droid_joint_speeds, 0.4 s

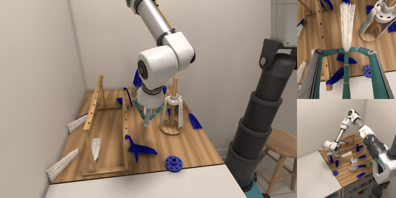R joints 52 95 -94 124 78 -80 -27, 161 -538 134, -46 -10 -88, 45 83 -32, 7, tips 0 -11 199, 9 6 199, -7 4 198. Torso joints 534. Base. Camera 683 -514 518, -87 -3 -49, -4 100 1

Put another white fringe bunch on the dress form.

[0.05, -0.28, 0.16, -0.19, 0.30, -0.56, 1.59, 1.00, 0.000, -0.001, 0.002, 0.005, 0.002, 0.002, -0.005, 0.002, 0.002, 0.000, 0.000, 0.000, 0.000]
